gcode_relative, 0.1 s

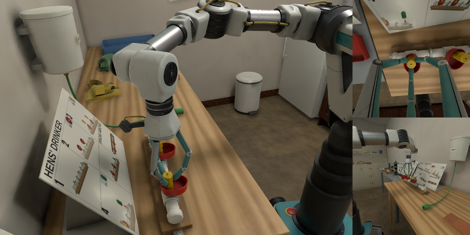R 599 170 111, 0 0 -100, -44 -90 0, 22, tips 0 -17 199, 15 9 199, -15 8 199. Base. Camera 573 650 587, -1 -85 -53, -100 5 -6

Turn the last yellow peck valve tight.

G91 G1 X0.0 Y0.0 Z0.0 A-0.2 B-0.1 C-12.3 S6.9
